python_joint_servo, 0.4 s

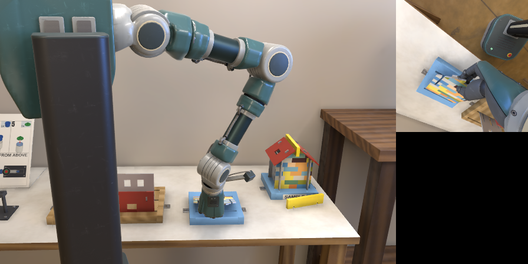R joints 9 79 -98 111 -33 -48 -41, 182 -412 86, 84 -33 -44, -41 15 -90, 0, tips 15 41 124, 25 54 125, 5 54 124, -10 40 58, -21 40 53. Torso joints 891. Base. Camera -742 30 673, 88 -36 -32, -38 -93 1
arm.servo_j([0.148, 1.387, -1.715, 1.937, -0.584, -0.844, -0.716])
arm.gripper.move(0.000)
arm.move_thumb(0.015, 0.041, 0.124)
arm.move_index(0.025, 0.054, 0.125)
arm.move_middle(0.005, 0.054, 0.124)
arm.move_ring(-0.010, 0.040, 0.058)
arm.move_little(-0.021, 0.040, 0.053)
torso.move(0.891)
base.move(0.000, 0.000, 0.000)

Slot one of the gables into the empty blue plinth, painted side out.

arm.servo_j([0.301, 1.583, -1.644, 2.076, 0.013, -0.586, -1.223])
arm.move_thumb(0.019, 0.066, 0.111)
arm.move_index(0.022, 0.041, 0.120)
arm.move_middle(0.005, 0.042, 0.118)
arm.move_ring(-0.010, 0.040, 0.059)
arm.move_little(-0.021, 0.040, 0.054)
